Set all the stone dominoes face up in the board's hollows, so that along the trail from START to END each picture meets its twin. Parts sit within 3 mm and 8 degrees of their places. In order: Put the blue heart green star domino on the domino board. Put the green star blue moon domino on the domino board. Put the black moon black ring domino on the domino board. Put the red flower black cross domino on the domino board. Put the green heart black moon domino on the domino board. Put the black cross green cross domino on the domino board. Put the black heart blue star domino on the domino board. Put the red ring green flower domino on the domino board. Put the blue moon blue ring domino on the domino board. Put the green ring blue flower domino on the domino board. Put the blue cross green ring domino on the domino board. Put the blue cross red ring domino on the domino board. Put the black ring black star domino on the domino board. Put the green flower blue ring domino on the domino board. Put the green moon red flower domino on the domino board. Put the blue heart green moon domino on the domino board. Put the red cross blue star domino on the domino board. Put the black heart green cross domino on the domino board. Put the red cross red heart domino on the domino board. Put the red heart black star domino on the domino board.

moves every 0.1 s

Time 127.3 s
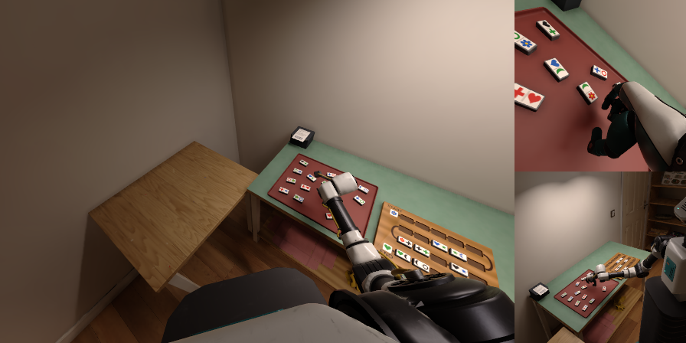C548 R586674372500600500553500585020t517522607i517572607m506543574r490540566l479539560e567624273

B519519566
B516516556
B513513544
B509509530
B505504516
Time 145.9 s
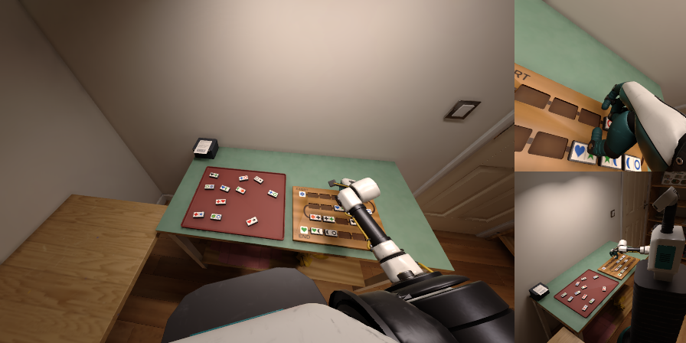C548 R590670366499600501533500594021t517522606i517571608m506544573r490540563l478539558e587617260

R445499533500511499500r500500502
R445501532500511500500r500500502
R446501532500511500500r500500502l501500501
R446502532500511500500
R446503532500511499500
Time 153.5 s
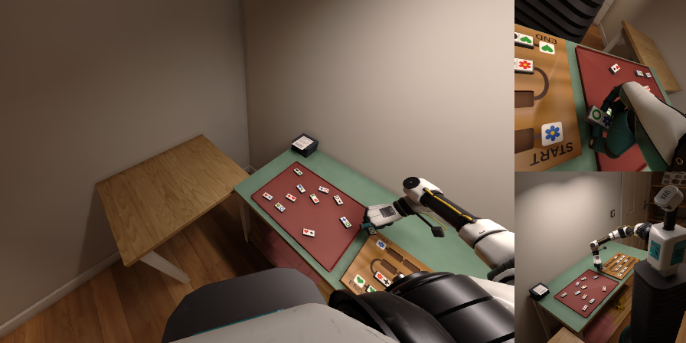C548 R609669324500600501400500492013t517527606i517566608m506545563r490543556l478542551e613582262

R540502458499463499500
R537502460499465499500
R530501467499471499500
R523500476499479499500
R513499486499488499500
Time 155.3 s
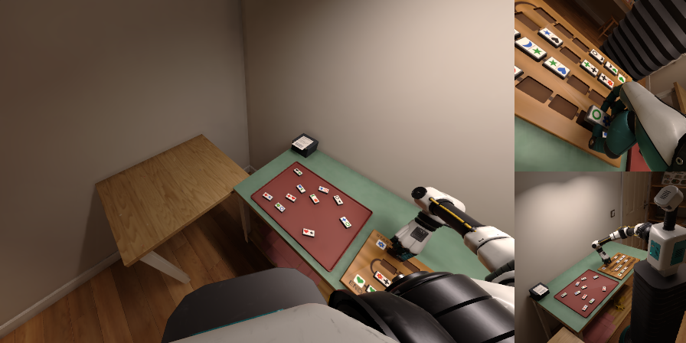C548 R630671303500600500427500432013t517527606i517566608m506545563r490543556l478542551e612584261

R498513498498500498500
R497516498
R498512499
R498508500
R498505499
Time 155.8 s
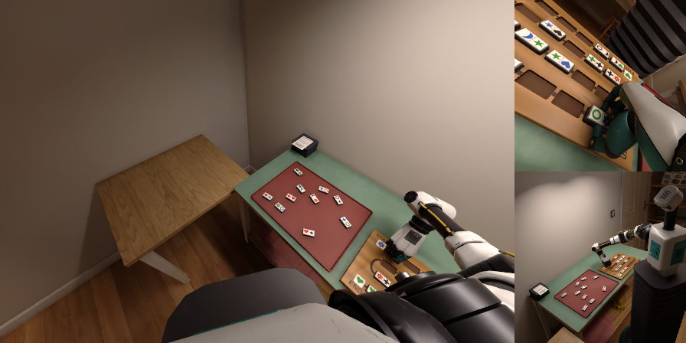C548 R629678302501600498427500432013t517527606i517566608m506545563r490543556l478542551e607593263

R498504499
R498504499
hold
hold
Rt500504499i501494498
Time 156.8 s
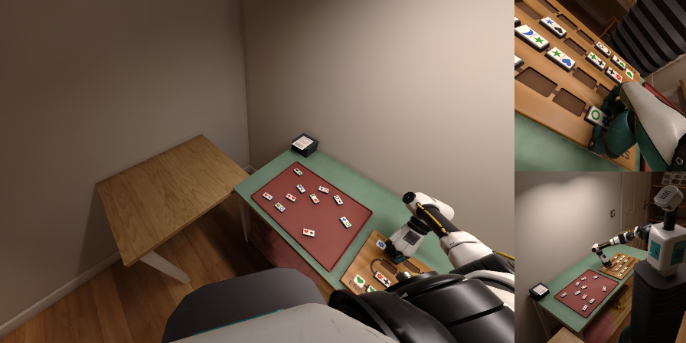C548 R629680302501600498427500432017t517525607i517568608m506545563r490543556l478542551e607594263

R492480505500501500500t499498500i499503500m500499504r500498504l500499503
R486476512500504500500m500500506
R477479521501507500500t500498500m500500506r500498507l501498506
R468485529501510501500m500500506r500500504
R462491535501511501500m500499505r500500504l500500503
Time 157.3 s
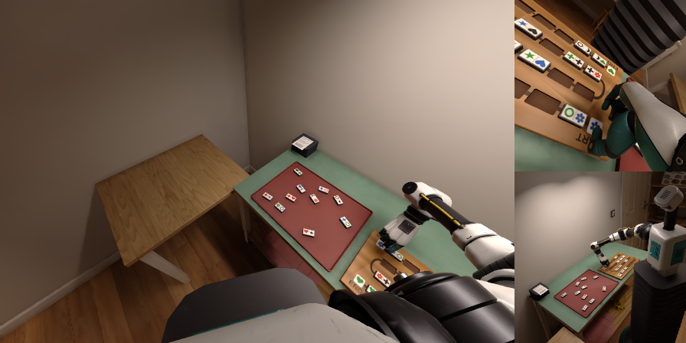C548 R623671309502600499422501437021t517522607i517571608m506545569r490541562l478540556e610587263

R460496537500512501500m500499504l500500502
R459501539500512500500r500500502
R459504538501512500500
R462506535501512500500r500499501l501500501
R467507531501510500500r500499501
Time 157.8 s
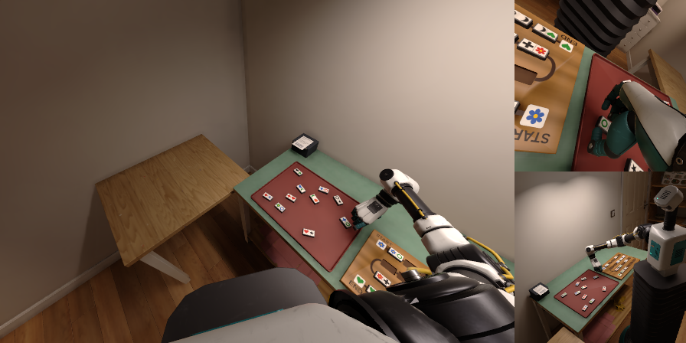C548 R603671328501600499411500455020t517522607i517571608m506544574r490541565l478539559e600600271

R474506523501508500500
R482504515501505500500
R492501507
hold
hold
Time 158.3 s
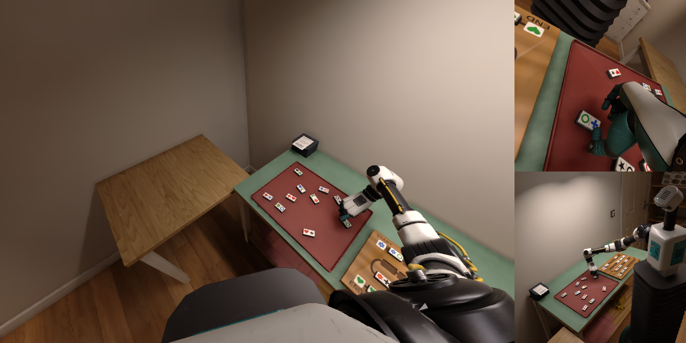C548 R594674337500600500407500464020t517522607i517571608m506544574r490540566l479539559e594605276

hold
hold
R499507498
R500515497500501501500t500501500i500499500
R499519497t500503499i501497499m500500499r500500499l500500499
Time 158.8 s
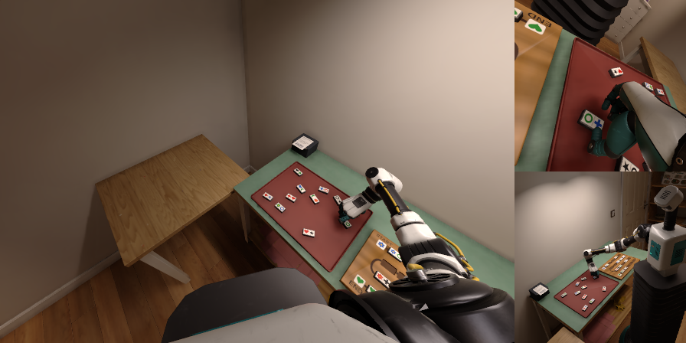C548 R594676336500600500407500464020t517522607i517571608m506544574r490540566l479539559e592606277

R499517499500500500500t501505500i501495500m500500501r500500501l500499500
R499513499i501495500l500500501
R499507499t500503500i500495500m500500501r500500501l500500501
R499502499t499497500i500497500
Rt499499499i500498499m500500499r500500499l500500499
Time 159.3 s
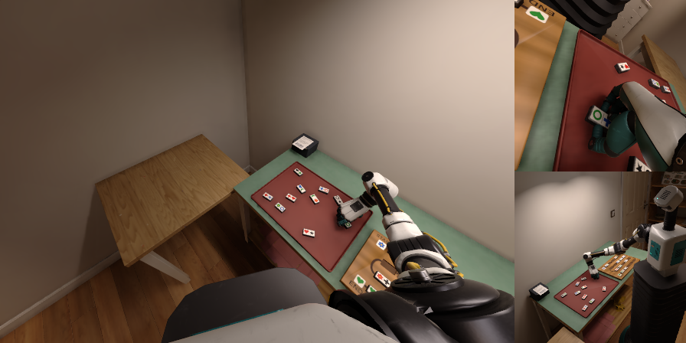C548 R594684336499600500406499465014t517526606i517566608m506544575r490540566l479539560e588608279

Rt500503499i501496498m500500497r500500497l500500497
Rt501506498i501495497l501500497
Rm500500497r500500497
Rt501506498i501493498m500500497r500500497l501501497
Rm500500497r500500497
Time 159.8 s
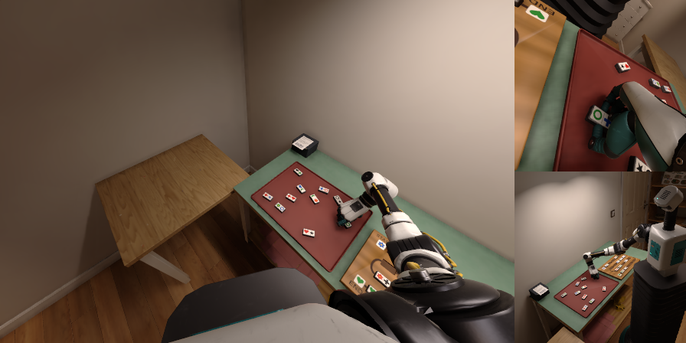C548 R594684336500600500406500465013t518527606i518566607m506544571r490540562l479539556e588608279

R499494499m500500497r500500497l500500498
R499488499m500500497r500500497l500500498
R500482500500503500500
R501478501500509500500m500500497r500501497l500501498
R502474503500518500500
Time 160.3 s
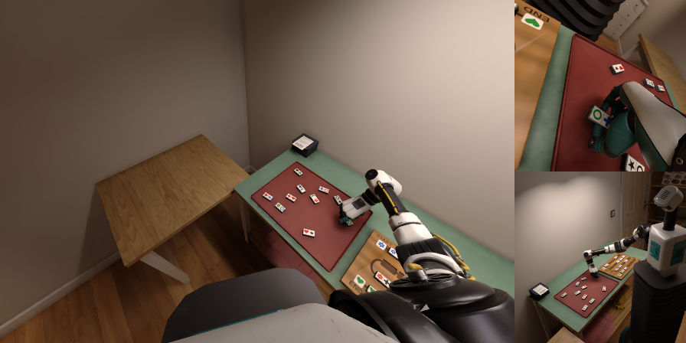C548 R594679336500600500405500467013t518527607i517565608m506544567r490540559l479540553e593606276

R503472506500527500500m500500497l500501498
R503476508500534500500
R502484509500538501500t499505498m500501498r499501499l500501499
R503491509501540501500
R503495509501541500500
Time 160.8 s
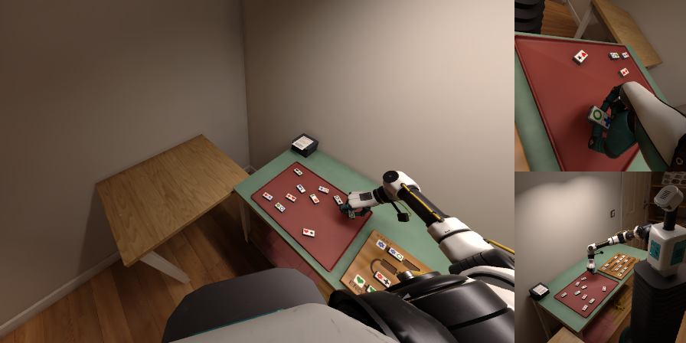C548 R596669341500600500404500527013t517527607i517566608m506545563r490541556l478542551e608592264

R504496509501540500500r500502499
R504497509501537500500
R504498509500535500500
R502499508500530500500
R502499507501526500500
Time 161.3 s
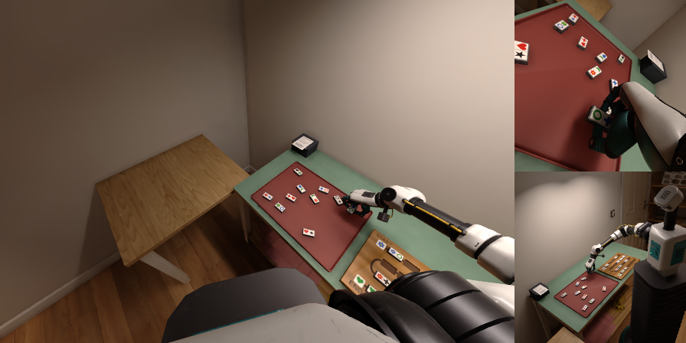C548 R598668345500600499439500579013t517527607i517566608m506545562r490543555l478542551e615580258

R501499506501523499500
R501499506501523499500
R501499506501524500500
R501500506500525500500
R502501507500528500500
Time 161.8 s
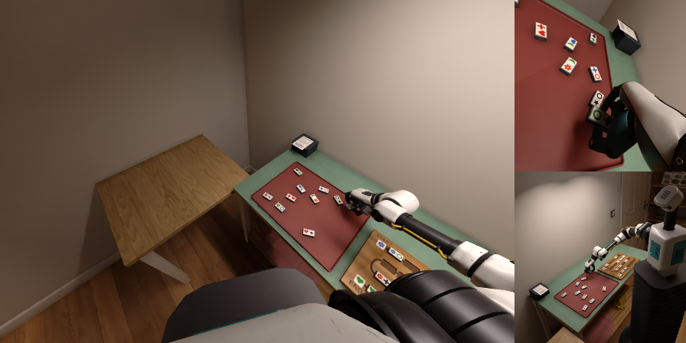C548 R599669348500600500476500597013t517527607i517566608m506545562r490543555l478542551e612587252

R502502508500531500500
R502503508500533499500
R502503507500529499500
R502502505500521499500
R501501503500513500500
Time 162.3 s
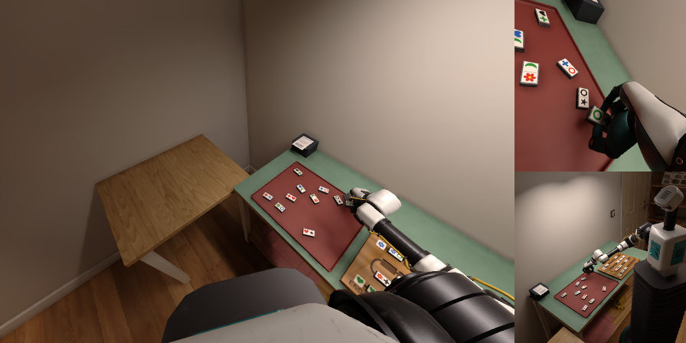C548 R601671352500600500526500597013t517527607i517566608m506545562r490543555l478542551e602604250

hold
hold
R499498500500500499500
hold
hold
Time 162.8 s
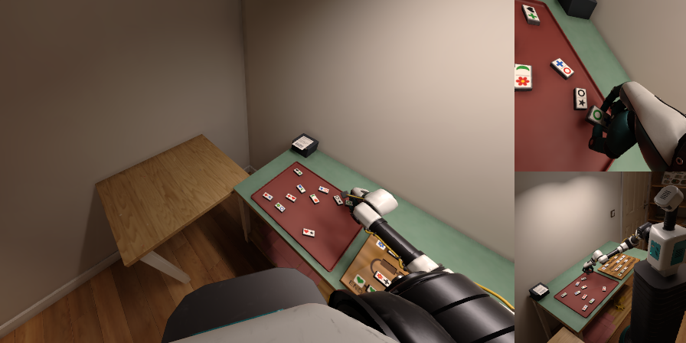C548 R601671352500600500530500595013t517527607i517566608m506545562r490543555l478542551e600606250

hold
hold
R499499501
hold
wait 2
B500500497
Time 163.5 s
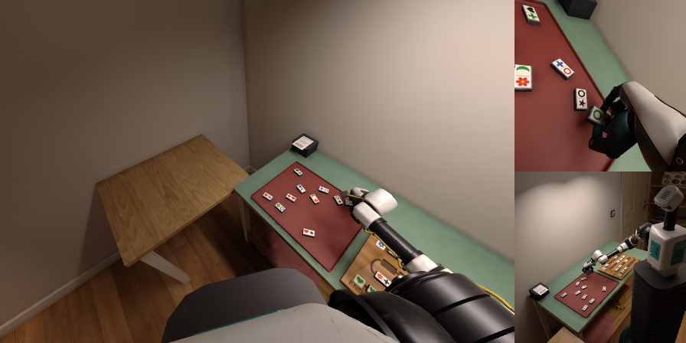C548 R601671353500600500530500595013t517527607i517566608m506545562r490543555l478542551e600606250

B501501487
B503502472
B505503457
B506504446
B506505436
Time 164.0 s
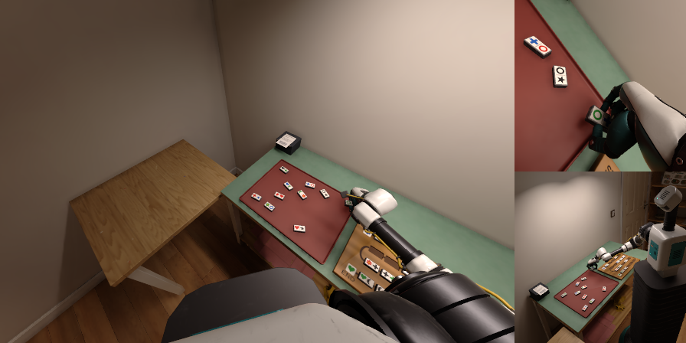C548 R601671353500600500530500595013t517527607i517566608m506545562r490543555l478542551e600606252

B507505429
B508505425
B508505424
B507505428
B507504434
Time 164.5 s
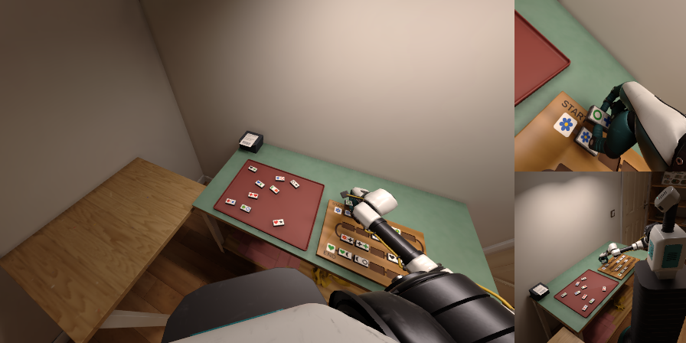C548 R601671353500600500530500595013t517527607i517566608m506545562r490543555l478542551e600606252

B506504443
B504503454
B503502470
B502501485
hold
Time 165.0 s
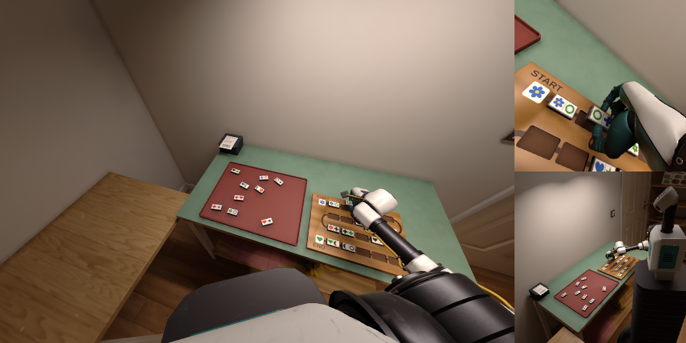C548 R601671353500600500530500595013t517527607i517566608m506545562r490543555l478542551e600606250

hold
hold
hold
R497503500
R496508500501499501500
R496511500
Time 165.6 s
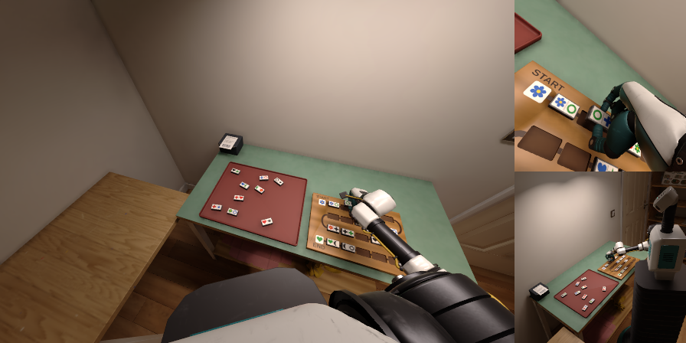C548 R601673353500600501530499595013t517527607i517566608m506545562r490543555l478542551e598608250

R497512500
R498511501
R498508501
R499505500
R499505500
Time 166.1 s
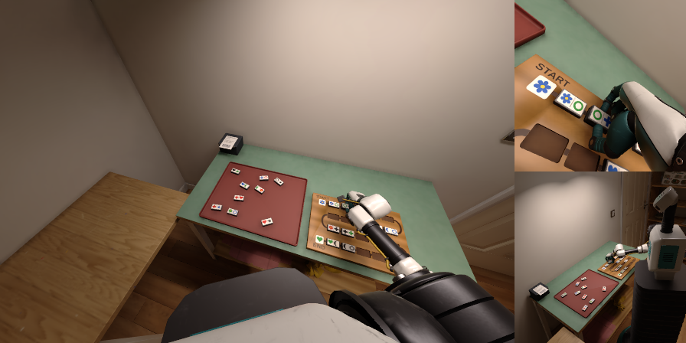C548 R600678353499600501530499596013t517527607i517566608m506545562r490543555l478542551e594612250

R499504500
R499504500
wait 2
Rt501504499i501494498
R499499500t500501499i500498499
Rt500499500i500501500
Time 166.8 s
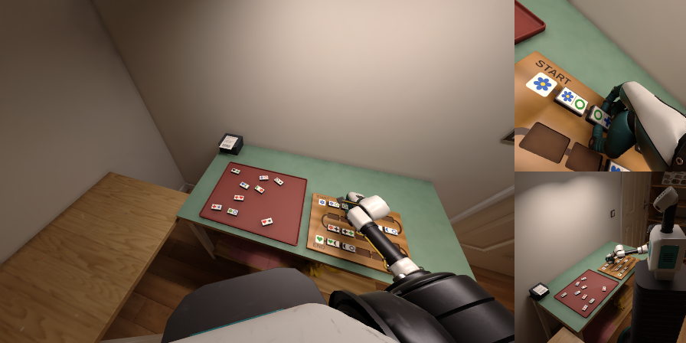C548 R600680353499600501529499596014t517527607i517566608m506545562r490543555l478542551e593613250

R499497500t500496501i500503500
R499492500i500503500
R497487501t500499500i500501500
R490481505500499500500t499498499i499504500m500499504r500498504l500499503
R479478510500498500500i499503500m500499506r500499503
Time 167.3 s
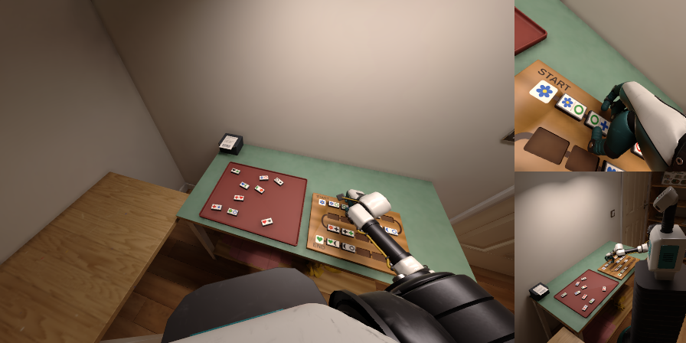C548 R599676354499600501529499596018t517523607i517569608m506544563r490542556l478541551e595611250

R464481518500496500500m500500507r500498506l501498506
R450487525500495500500m500500506l500499503
R441492530499494500500i500500499m500500505l500500503
R437494531499494499500m500500504r500500502l500500502
R436496532500493499500r500500502
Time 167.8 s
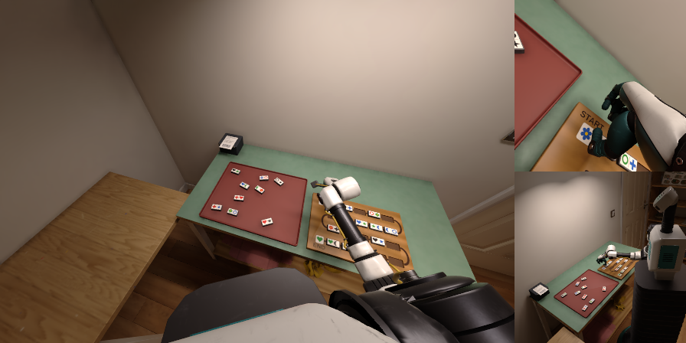C548 R571670367499600500520500598021t516522606i517572607m506544574r490541563l478540558e574624261

R436498531500493500500r500500502
R438500531500493500500r500500502l501500501
R437500531500494500500r500500502
R437501531500494499500
R436502531500493500500l500499501
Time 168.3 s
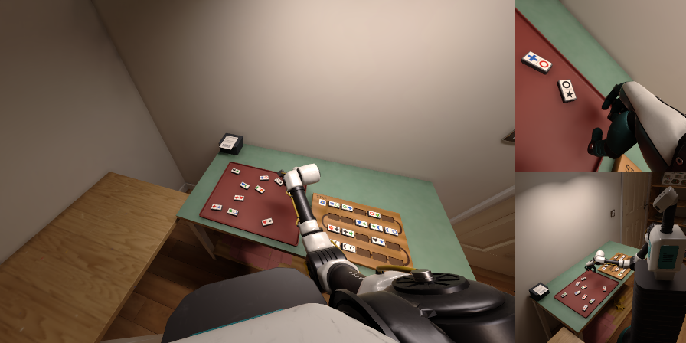C548 R539671384500600500508500600021t516522606i517572607m506544574r490540566l479540559e542628278

R437503530501493500500
R438503530501494500500
R442504528500494500500
R448504525500495500500
R462503517501496500500
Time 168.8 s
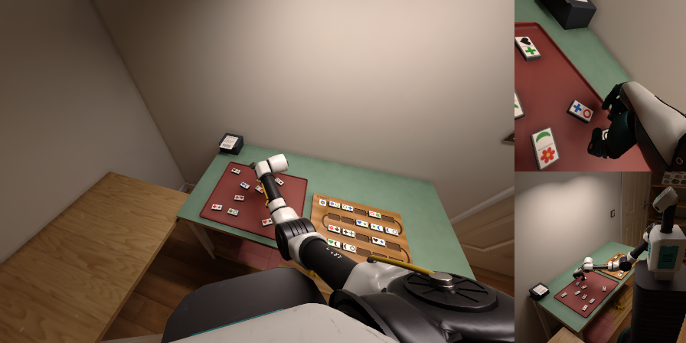C548 R510674398500600499497501600021t516522606i517572607m506544574r490540566l478539560e522616294

R474502511
R487501505501499500500
hold
hold
hold
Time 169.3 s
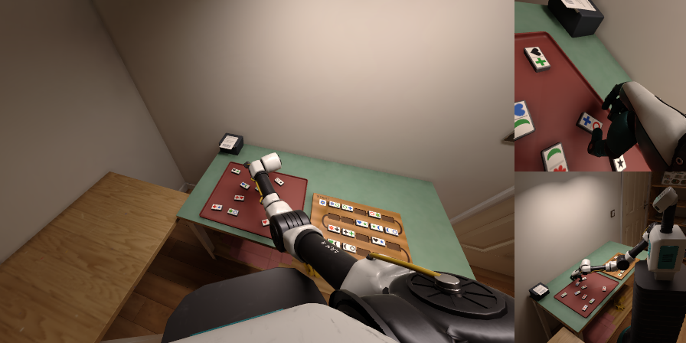C548 R505674400500600500495500600021t516522606i517572607m506544574r490540566l478539560e518612298

hold
R500498499
R501498498
hold
R501498498
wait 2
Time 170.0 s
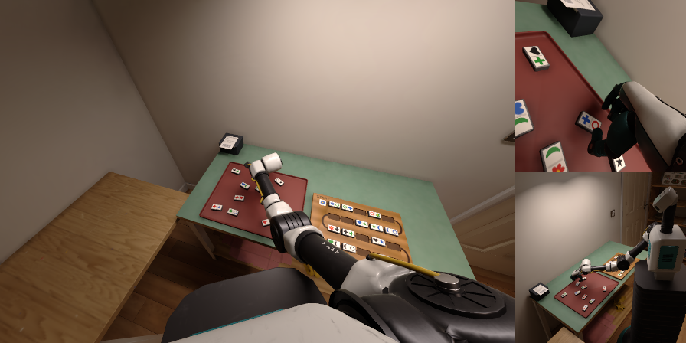C548 R506674400500600500495500600021t516522606i517572607m506544574r490540566l478539560e518613298

hold
R498507498
R498515497
R498518497t501503499i501497499m500500499r500500499l501501499
R499515499t501505500i500496500m500499500r500499500l501500500
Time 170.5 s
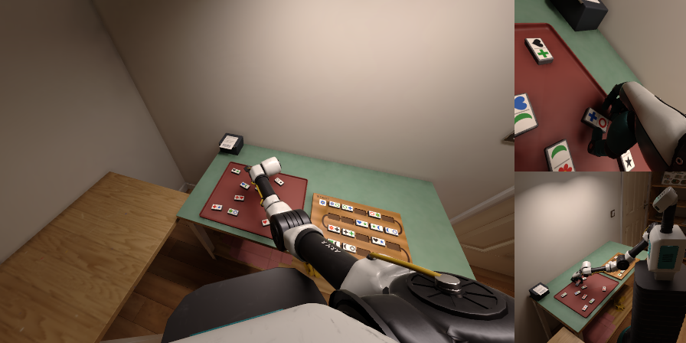C548 R506681400500600500495500600019t517523606i517570607m506544574r490540566l479539559e518612299

R499512499i500496501r500500501
R500507499i500496501m500500501r500500501
Rt500502500i500495500
Rt500498500i500499500
Rt500501499i501498499m500500499r500500499l500500499
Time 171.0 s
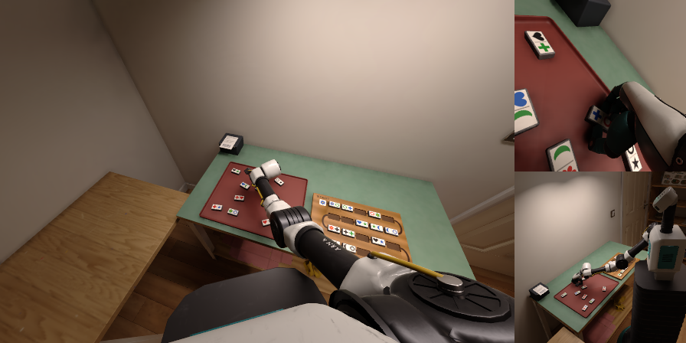C548 R506684400500600500495500600015t517525607i517566608m506543575r490540566l479539560e518611300

Rt500504498i501496497m500500497r500500497l500500497
Rt500505498i501495497
Rt501505498i501493498m500500497r500500497l501500497
R499498499t501506498m500500497r500500497l501501497
Rm500500497r500500497
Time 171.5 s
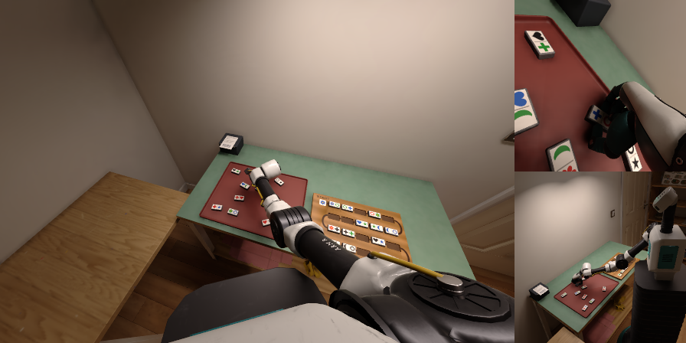C548 R506684400500600500495500600013t518527606i518566608m506544570r490540562l479539555e518611300

Rm500500497r500500497l500500498
Rt500505498m500500497r500500497l500500498
hold
R498499498m500500497r500501498l500501498
hold
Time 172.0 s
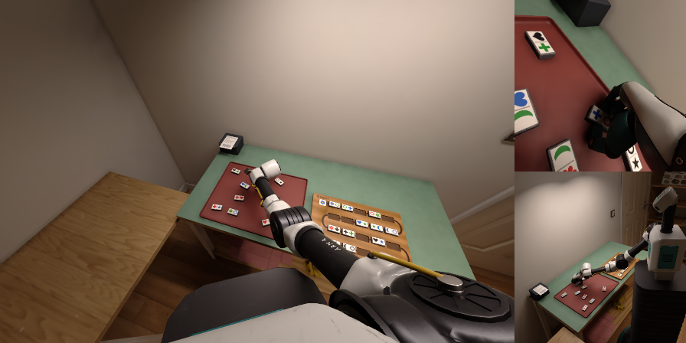C548 R505684400500600500495500600013t518527606i518566608m506544565r490540558l479540552e518610301

hold
Rm500501498r499501499l500501499
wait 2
R500492499r500501499l500501500
R501485498
R509477495
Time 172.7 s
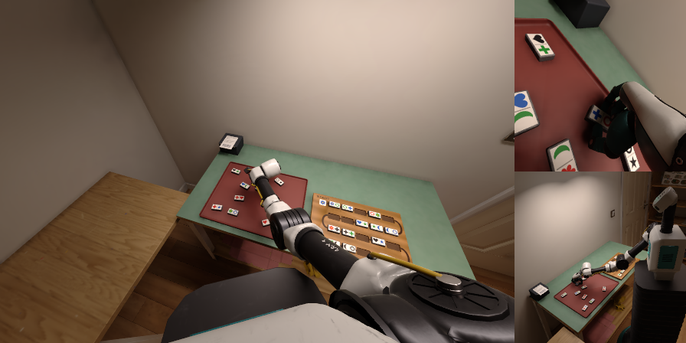C548 R506681400500600500496500600013t518527606i518566608m506545563r490542556l478542551e518612299

R519476489500502500500
R535474483500503500500
R546475477500504500500
R556481473500505500500
R560489471500506500500
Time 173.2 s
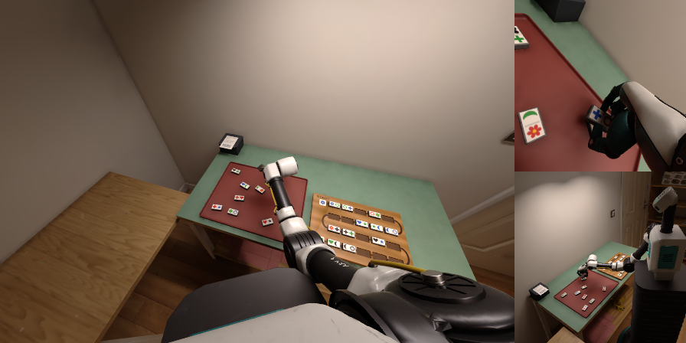C548 R524670391500600501501499600013t518527606i518566608m506545563r490542556l478542551e529623286

R563494470499506500500
R563495469499505500500
R564496469499505499500
R563497469500506499500
R562497469500506500500
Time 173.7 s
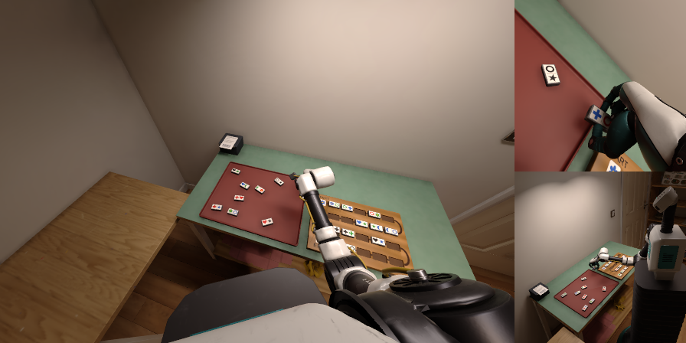C548 R557668375500600500511500599013t518527606i518566608m506545563r490542556l478542551e556628271

R562498469500505500500
R562499470500505500500
R562500470500506500500
R562501470500506500500
R562502470499506500500
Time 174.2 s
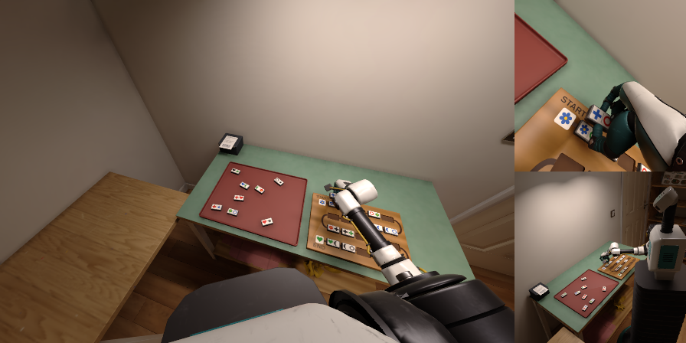C548 R589669360500600500521500598013t518527606i518566608m506545563r490542556l478542551e590615255

R558502471499505500500
R552502475500505500500
R540502480500504499500
R526501487
R513500493
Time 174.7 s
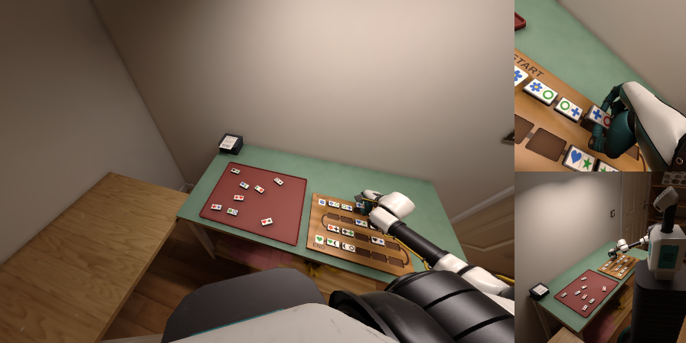C548 R613671349500600500528500596013t518527606i518566608m506545563r490542556l478542551e609594249

R504499498500501500500
R500498500
hold
hold
R499506500500500499500
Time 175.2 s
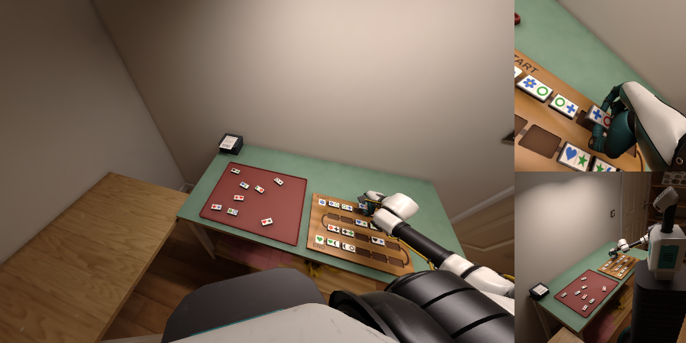C548 R614671348500600500529500596013t518527606i518566608m506545563r490542556l478542551e610593249

R498514501501500499500
R498517500
R498513500
R498509500
R498507500
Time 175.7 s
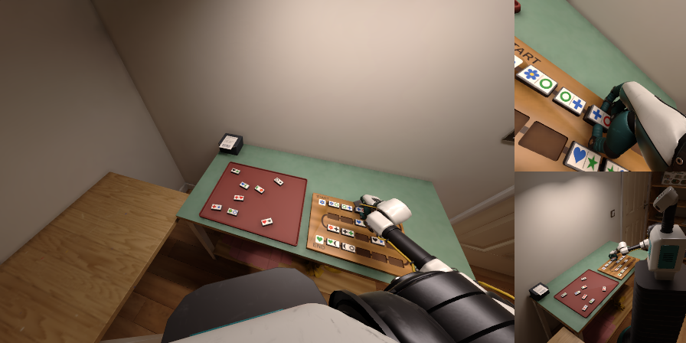C548 R614679348501600501529499596013t518527606i518566608m506545563r490542556l478542551e603602248

R499504500
R499504500
hold
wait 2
Rt500502499i501496498
R499498499t500501500i500499500
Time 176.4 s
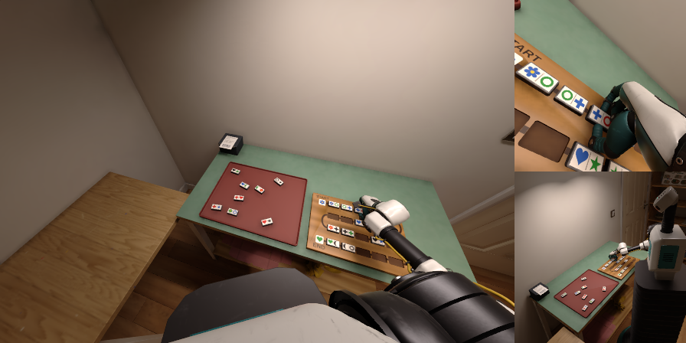C548 R614680348501600501529499596013t518527607i518566608m506545563r490542556l478542551e602604249

Rt500498500i500502500
R499496500t500496500i500503500
R499492500
R498486500t500498500i499500500
R490481504500501499500t499498500i499503500m500499503r500499502l500499501
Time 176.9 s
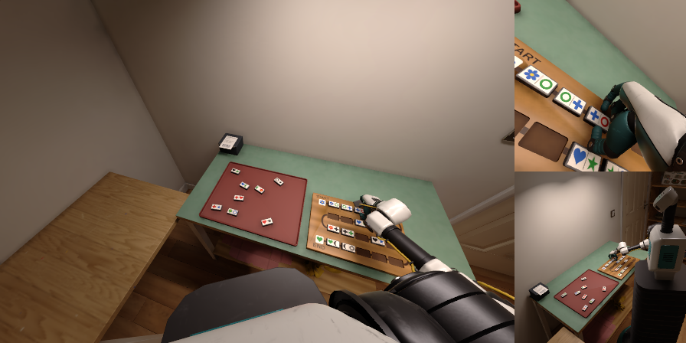C548 R614678348501600501529499596018t518524607i518569608m506545563r490542556l478542551e604601248

R480479510500503500500m500500506r500497503l501498505
R465481517500506500500m500500506r500499506l500499503
R453486523500507500500m500500506r500500504l501499505
R444491528500509500500m500499505r500499503l500499504
R441495531499510500500m500499504r500500502
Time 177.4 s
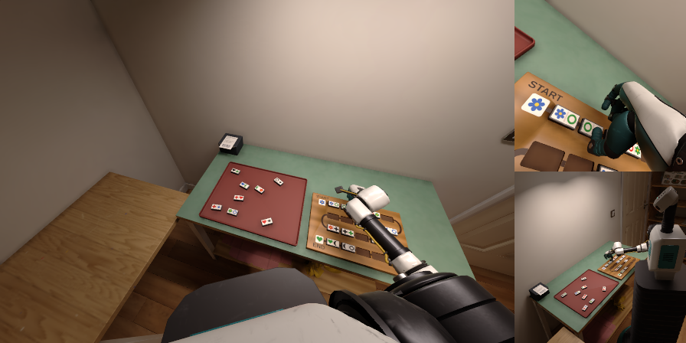C548 R596670357501600501539499592020t517522606i517572608m506544572r490540562l479540557e591614254

R439498531499510500500r500500502
R440499530500509500500r500500502l501500501
R441500529500510500500r500500502l501500501
R440500530500510500500
R440501530500510500500
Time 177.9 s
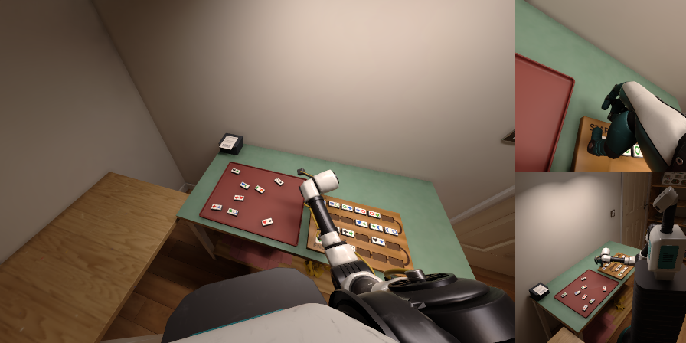C548 R566670373500600500555500584020t517522606i517572608m506543574r490540565l479539559e553629272

R441503529500510500500
R441504529500510500500
R441504529500510500500
R445504527500509500500
R450504524501508500500
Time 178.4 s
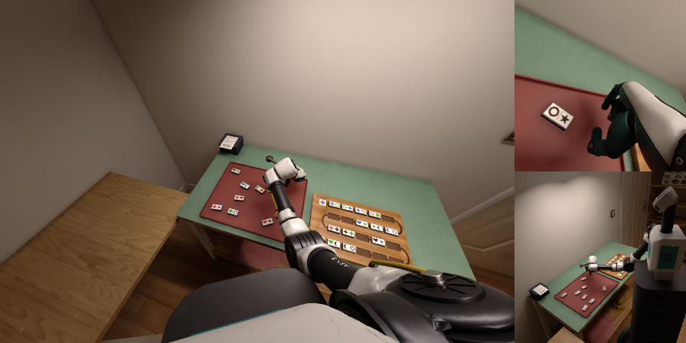C548 R539672387500600499568500574020t517522606i517572608m506543574r490540565l479539559e526621290

R463504517501506500500
R477502509500504500500
R490500503
hold
R500499499
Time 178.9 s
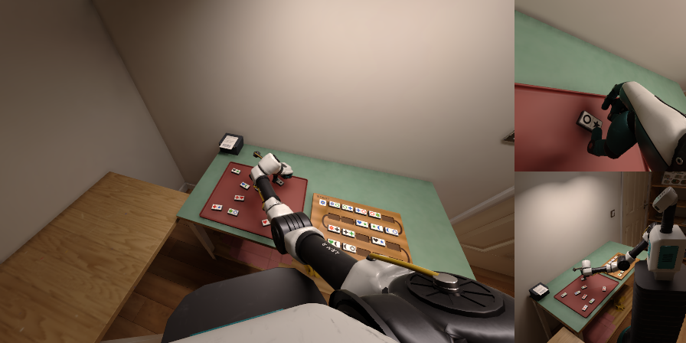C548 R526674393500600500573500568020t517522606i517572608m506543574r490540565l479539559e519613297

hold
hold
R499506499
R499514498501500500500t500501500i500499500
R500518498t500503499i500497498
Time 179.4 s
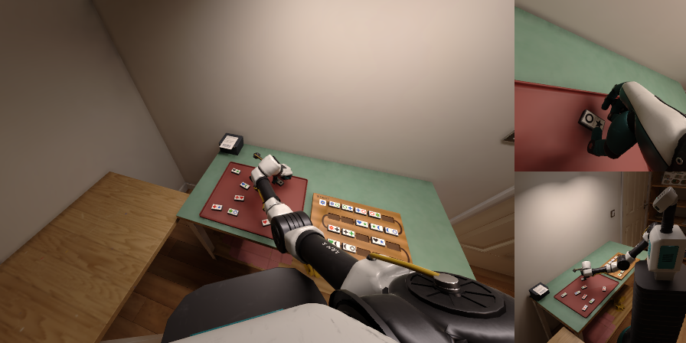C548 R525677393500600500573500568020t517522606i517571608m506543574r490540565l479539559e519613298

R500517498t500505500i500495500
R500512499i500495500
R499507499i500496500
Rt500497500i500498500
Rt500499499i500498499
